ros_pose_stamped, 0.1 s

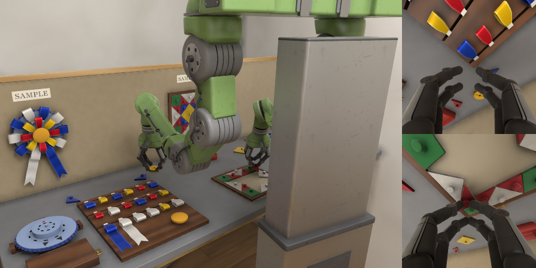R 421 -176 922, 30 -9 -95, 28 96 0, 8, tips 18 -16 146, 18 8 146, -18 3 146, -18 -7 146. L 500 237 942, 12 -8 -99, 57 82 0, 23, tips 18 19 147, 18 -20 147, -18 -19 147, -18 19 146. Base. Camera -634 553 1452, 86 -40 -31, -41 -91 0
right_pose: {position: {x: 0.4206, y: -0.1759, z: 0.9217}, orientation: {x: 0.142, y: 0.977, z: -0.023, w: 0.157}}
right_gripper: {position: 0.0080}
right_thumb: {thumb_x: 0.0184, thumb_y: -0.0163, thumb_z: 0.1462}
right_index: {index_x: 0.0184, index_y: 0.0077, index_z: 0.1464}
right_middle: {middle_x: -0.0184, middle_y: 0.0035, middle_z: 0.1460}
right_ring: {ring_x: -0.0184, ring_y: -0.0073, ring_z: 0.1459}
left_pose: {position: {x: 0.4996, y: 0.2366, z: 0.9422}, orientation: {x: 0.297, y: 0.952, z: -0.022, w: 0.067}}
left_gripper: {position: 0.0230}
left_thumb: {thumb_x: 0.0179, thumb_y: 0.0193, thumb_z: 0.1468}
left_index: {index_x: 0.0184, index_y: -0.0196, index_z: 0.1465}
left_middle: {middle_x: -0.0184, middle_y: -0.0193, middle_z: 0.1467}
left_ring: {ring_x: -0.0184, ring_y: 0.0190, ring_z: 0.1464}
base: {forward: 0.0000, left: 0.0000, turn_left: 0.000}

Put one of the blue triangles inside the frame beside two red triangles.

right_pose: {position: {x: 0.4196, y: -0.1749, z: 0.9208}, orientation: {x: 0.142, y: 0.978, z: -0.022, w: 0.155}}
right_gripper: {position: 0.0000}
right_thumb: {thumb_x: 0.0184, thumb_y: -0.0088, thumb_z: 0.1433}
right_index: {index_x: 0.0184, index_y: -0.0027, index_z: 0.1409}
right_middle: {middle_x: -0.0184, middle_y: -0.0076, middle_z: 0.1406}
right_ring: {ring_x: -0.0184, ring_y: 0.0032, ring_z: 0.1414}
left_pose: {position: {x: 0.5112, y: 0.2890, z: 0.9411}, orientation: {x: 0.314, y: 0.948, z: -0.015, w: 0.054}}
left_thumb: {thumb_x: 0.0179, thumb_y: 0.0190, thumb_z: 0.1467}
left_index: {index_x: 0.0184, index_y: -0.0199, index_z: 0.1466}
left_middle: {middle_x: -0.0184, middle_y: -0.0194, middle_z: 0.1466}
left_ring: {ring_x: -0.0184, ring_y: 0.0189, ring_z: 0.1464}
base: {forward: -0.0001, left: -0.0001, turn_left: 0.000}
